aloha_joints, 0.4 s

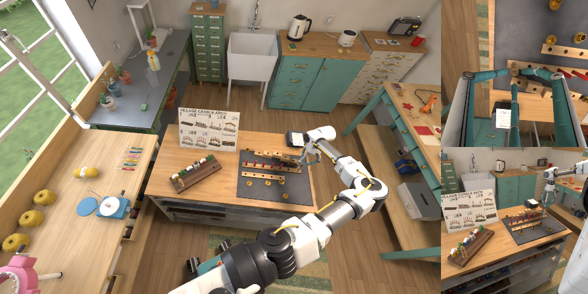R joints 50 92 -70 82 94 -70 -47, 366 -745 138, 1 0 -100, 81 59 0, 38, tips 0 -25 199, 22 12 200, -22 12 200. Torso joints 477. Base. Camera 51 -29 1174, 51 -23 -83, -40 -91 0
[0.879, 1.597, -1.219, 1.423, 1.641, -1.223, -0.817, 0.22, 0.000, -0.025, 0.199, 0.022, 0.012, 0.200, -0.022, 0.012, 0.200, 0.477, 0.000, 0.000, 0.000]

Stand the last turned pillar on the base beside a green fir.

[0.844, 1.555, -1.240, 1.379, 1.643, -1.175, -0.828, 0.22, 0.000, -0.025, 0.199, 0.022, 0.012, 0.199, -0.022, 0.012, 0.200, 0.477, 0.000, 0.000, 0.000]
